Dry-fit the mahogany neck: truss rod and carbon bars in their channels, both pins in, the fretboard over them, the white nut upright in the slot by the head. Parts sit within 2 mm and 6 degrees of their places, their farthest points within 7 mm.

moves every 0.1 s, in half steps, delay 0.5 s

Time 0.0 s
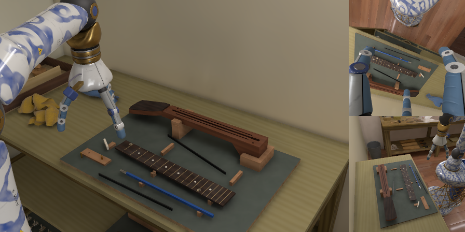C532 R452621439501600500427501569142t500418647i571541647m429541647e429570363

hold
B503503502
B510511506
B520522511
B528533516
B534540520
B538544523
B539545523
B536542522
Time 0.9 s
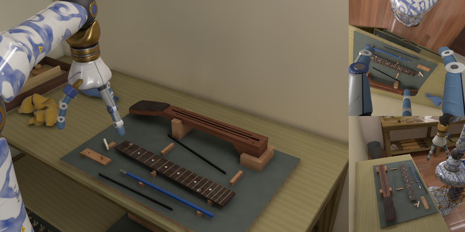C532 R451621443501600500426500568142t500418647i571541647m429541647e429570365

B531536519
B524527514
B515517508
hold
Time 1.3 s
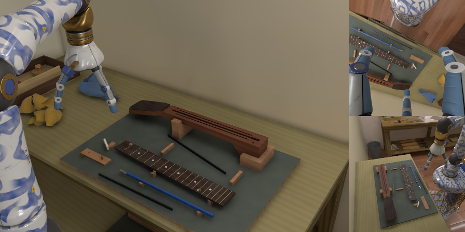C532 R442621468501600500422500563142t500418647i571541647m429541647e425570387

hold
hold
hold
hold
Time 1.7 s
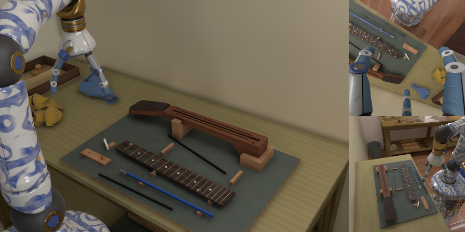C532 R434621488501600500419501559142t500418647i571541647m429541647e421570408

hold
R504496498t500501500i499500500m501500500
R505494497t500507500i494497500m506497500
R511498492500498500500t500512500i490494500m510494500
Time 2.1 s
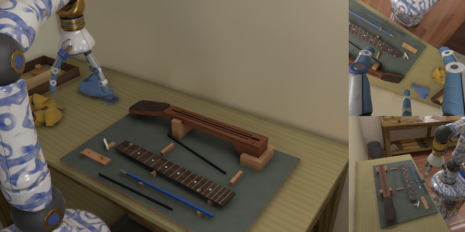C532 R433621488501600500419500559142t500418647i571541647m429541647e420570410

R518504486500496500500t500511500i491494500m509494500
R525512483500496500500t500508499i491495499m509495499
R528518481500494500500t500506500i491495500m509495500
R531524477500492500500t500505500i490495500m510495500
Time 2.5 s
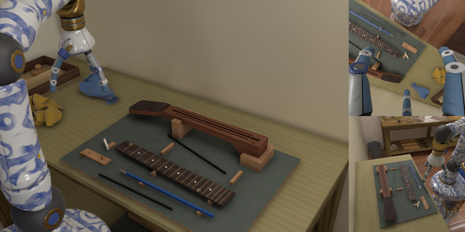C532 R434620488501600500419500559142t500419647i570541647m430541647e420570410

R531528477499490498500t500506500i490494500m510494500
R533532476499490498500t500507500i490494500m510494500
R534534478500492500500t500508500i490494500m510494500
R534532478500492500500t500508500i490494500m510494500
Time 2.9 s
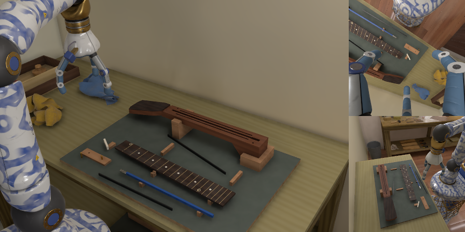C532 R438622485500600500418500557117t500433647i557533647m443533647e419570408

R533532476499490498500t500508500i490494500m510494500
R533534476499490498500t500508500i490494500m510494500
R534534478500492500500t500508500i489494500m511494500
R532534479500492500500t500511500i489494500m511494500
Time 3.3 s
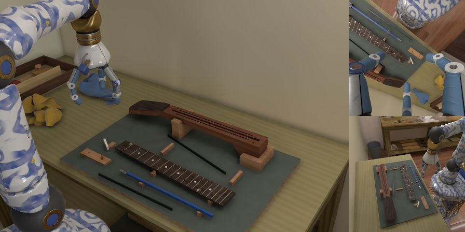C532 R445629480500600500414500551093t500441647i545526647m455526647e418570405

R532536479499490498500t500512500i489494500m511494500
R529536478499490498500t500512500i489493500m511493500
R531536477500490500500t500512500i490494500m510494500
R531534477500492500500t500513500i495497500m505497500
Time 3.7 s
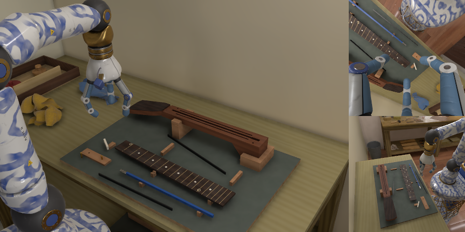C532 R452636476500600500411500545068t500451647i533519647m467519647e417570403

R532534479502492499500t500513500i496498500m504498500
R530536480501490497500t500505500i497498499m503498499
R530538480499490498500t500505497i490494495m510494495
R530536480500492500500t500503500i499500500m501500500
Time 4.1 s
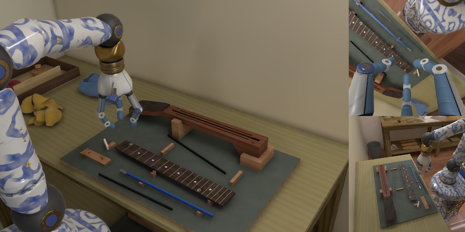C532 R458644471500600500408501538038t500466647i520512647m480512647e417570403

R532536479500492500500t500504499i497498498m503498498
R529538478499490498500t500510496i490494494m510494494
R529538478499490498500t500501500i503502501m497502501
R529538478500492500500t500500501i501501501m499500501
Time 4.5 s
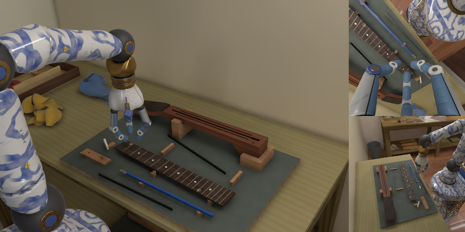C532 R465652466501600500405501532021t500478647i515508647m485508647e418570403

R530536480500492500500t500497503i508505504m492505504
R530538480499490498500
R528538481499490498500t500499501
R527538482500492500500
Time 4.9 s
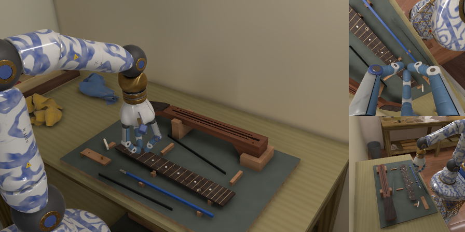C532 R471660462501600500403501525004t500486644i507504642m493504642e421570405

R527536482500492500500
R523534484502492499500
R518530486501494497500
R513524491499496498500
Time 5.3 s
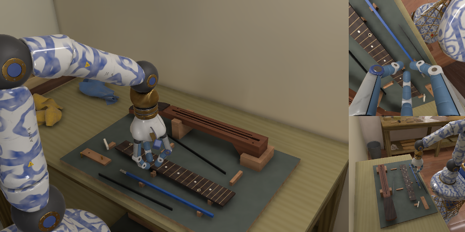C532 R478668457501600500402501518017t500483647i514508646m486508646e424570408

R510520493500496500500
R506514495
R503508496
R502504499
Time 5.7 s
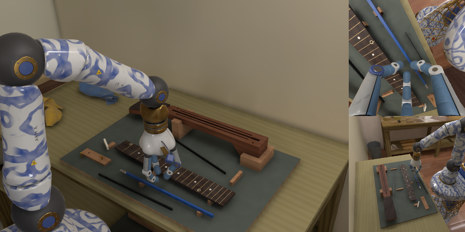C532 R483676454500600500401500512019t500483647i515509647m485509647e429570411

hold
R500500500
hold
hold
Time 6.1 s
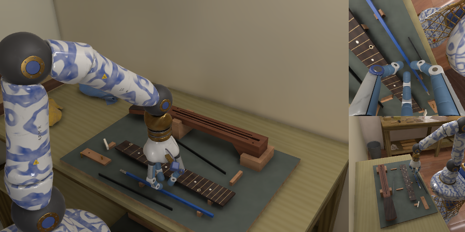C532 R485680452500600500401500510019t500483647i515509647m485509647e432571413

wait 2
R498508501
R497516499
R497520499
R498520501
R498518501
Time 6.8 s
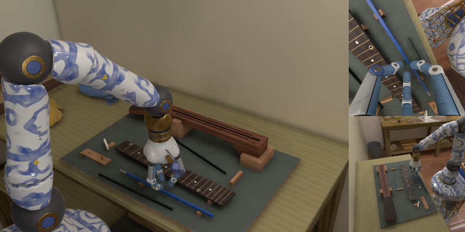C532 R485680452501600500401501510019t500483647i515509647m485509647e432571413

R500514500
R500508500
hold
hold
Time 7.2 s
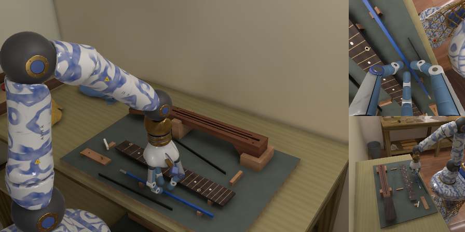C532 R484683452501600500401501510019t500483647i515509647m485509647e433571414

hold
R500486500
R500474500
R500470500
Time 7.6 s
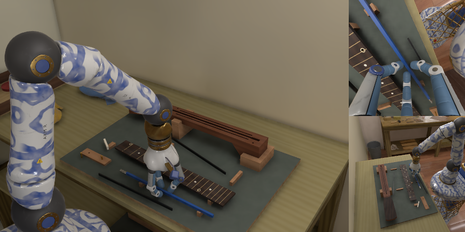C532 R484686453501600500401501510019t500483647i515509647m485509647e435571415

R500476500
R500486500
R500494500
hold
hold
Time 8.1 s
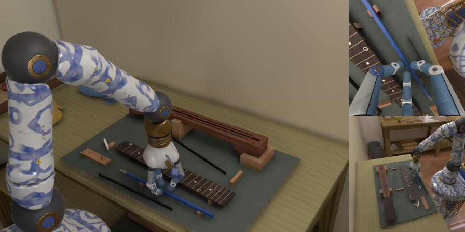C532 R484683453501600500401501510019t500483647i515509647m485509647e433571414

hold
hold
hold
R502510499
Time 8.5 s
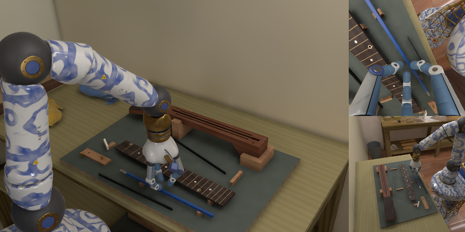C532 R484680453501600500401501510019t500483647i515509647m485509647e432571413

R502518499
R502520499
R500518500500500500500
R499518498
R500516500
R500508500
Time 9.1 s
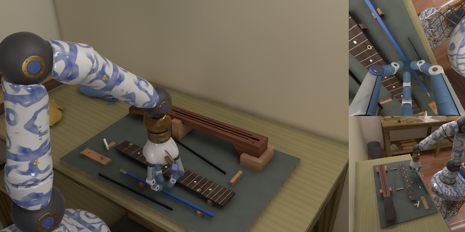C532 R484681452501600500401501510019t500483647i515509647m485509647e432571413

R500502500
hold
hold
R500486500
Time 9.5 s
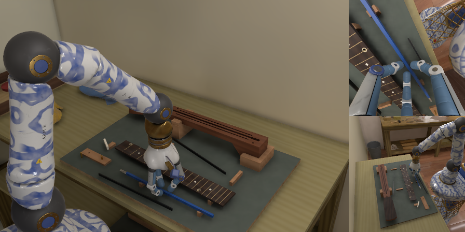C532 R485685452500600500401500510019t500483647i515509647m485509647e435571415

R500474500
R500470500
R500476500
R500486500
R500494500
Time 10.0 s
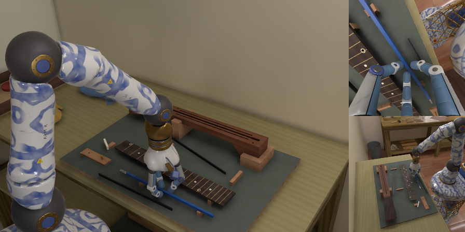C532 R485686452500600500401500510019t500483647i515509647m485509647e435571415

hold
hold
hold
hold
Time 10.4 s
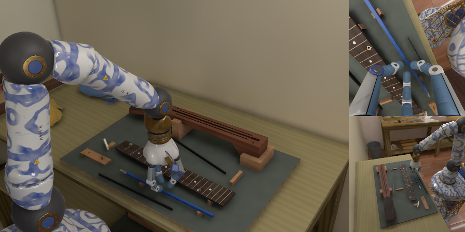C532 R485681452501600500401501510019t500483647i515509647m485509647e432571413

hold
R500508500
R500518500
R500520500
R500520500
R499518498
R500514500
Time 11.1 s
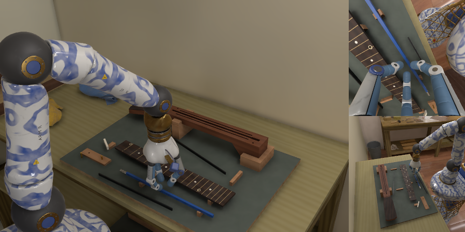C532 R485680452500600500401500510019t500483647i515509647m485509647e432571413

R500508500
hold
hold
hold
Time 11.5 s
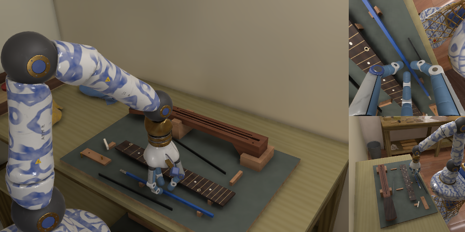C532 R485684452500600500401500510019t500483647i515509647m485509647e434571415

Rt500505500i496497500m504498500
hold
Rt500506500i495497500m505497500
Rt500506500i495497500m505497500
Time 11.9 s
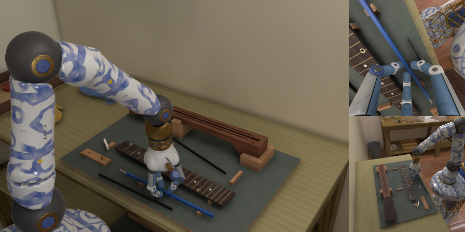C532 R484686452500600500401500510019t500483647i515509647m485509647e435571415

Rt500500499i499500500m505497500
Rt500499499i500500499m506497499
Rm506497499
Rt500505498i493496496m506497496
Rt500511496i485492493m512494492
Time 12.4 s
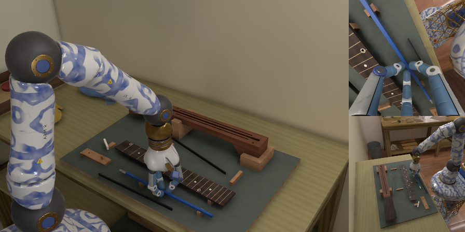C532 R485686452500600500401500510010t500488647i512507647m489506647e435571415

Rt500510496i485492493m512494492
Rt500509496i483492491m513494492
Rt500509495i482491489m514494491
Rt500510495
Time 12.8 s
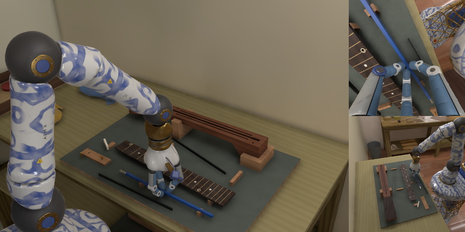C532 R485686452500600500401500510008t500487647i513507647m492504648e435571415

Ri481490489m514494491
Rm515494491
Rt500510494i481490488
Ri480490487m515494490
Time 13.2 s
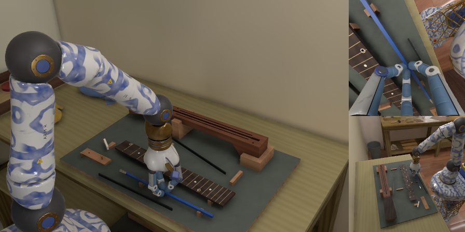C532 R485686452500600500401500510003t500491646i511506647m493502646e435571415

R502490504t500511494i479489487m516493490
R506474511
R510466515500506500500i479489486
R513468520500520500500t500511494m517494489
R514476522500530500500t500513493i477487484m519493488
R513482520503534501500
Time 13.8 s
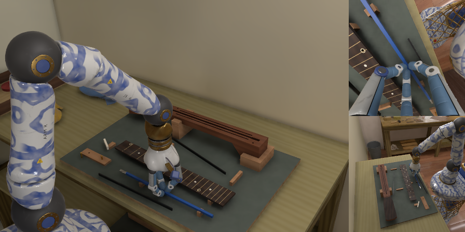C532 R485686452500600500401500510002t500492645i511506647m494502646e435571415

R513484520503538501500
R513486520502538499500
R513488520500538500500
R513488520501538502500
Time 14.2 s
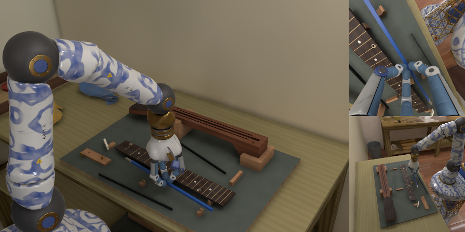C532 R487679456501600500402501520002t500492645i511506647m494502646e434571415

R514488522503538501500
R514490522502538499500
R514490522502538499500
R514490522503536501500m519494489
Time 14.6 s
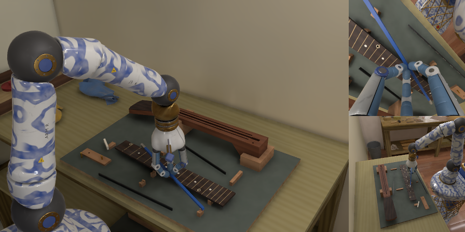C532 R490676461501600501411500546002t500492645i511506647m494502646e436572417

R514490522503536501500
R514490522501538502500
R514492522501538502500
R514492522503538501500
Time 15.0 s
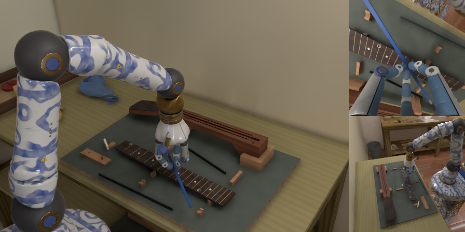C532 R492674465501600502428499569002t500492645i511506647m494502646e438572419

R514492522502538499500
R514492522500538500500i476487483m519495488
R514492522501536502500
R515492524503536501500
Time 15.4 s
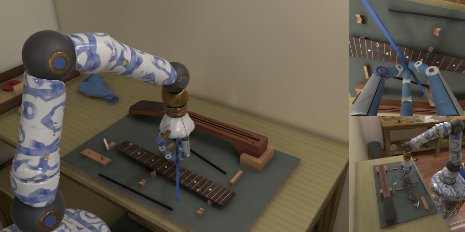C532 R496672470500600503450498586002t500492645i511506647m494503646e440573422

R515492524503538501500
R514494522503538501500
R514494522503538501500
R514494522503538501500
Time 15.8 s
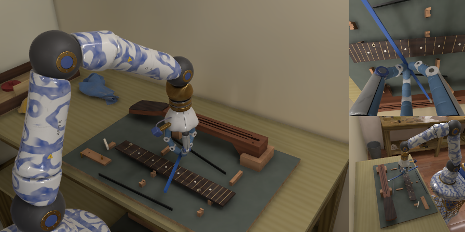C532 R499670475501600503476497597002t500492645i511506647m494503646e442575425

R514494522501538502500
R515494524501538502500
R515496524503536501500i475487483m519496489
R515494524503536501500
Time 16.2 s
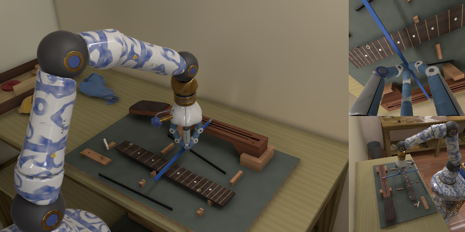C532 R502669480501600505504495600002t500492645i511506647m494503646e444576428

R514494522501538502500
R514496522502538504500
R514496522504538503500
R515496524503538501500
